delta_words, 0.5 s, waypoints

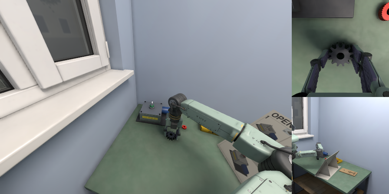R 156 518 413, 0 100 0, 98 0 -21, 57. Base. Camera 538, 0 51 86, 100 0 0

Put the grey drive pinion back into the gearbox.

R left 8 up 37 away 15 close 10 B500500500
